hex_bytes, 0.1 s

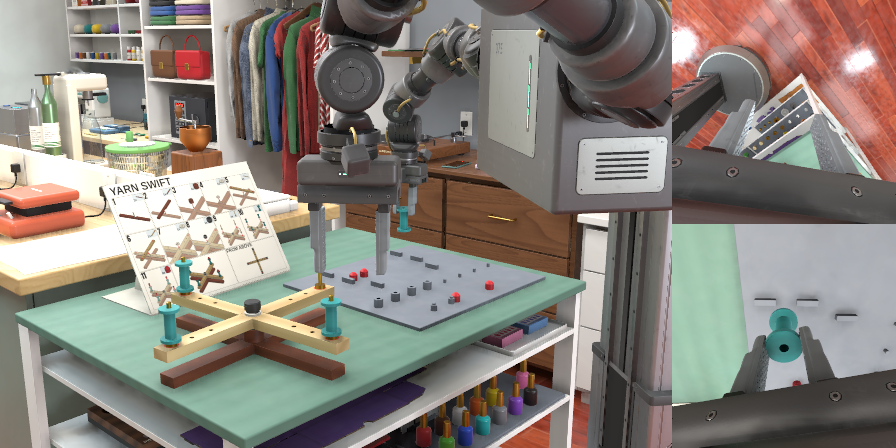R 168 460 2011, -1 100 0, 85 1 -52, 33. L 13 264 887, 0 100 0, -99 0 16, 60. Base. Camera 600, 0 24 97, 100 1 0

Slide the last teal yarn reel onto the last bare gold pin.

6DA8187A6800800800FFF80080080080080080074C800800800
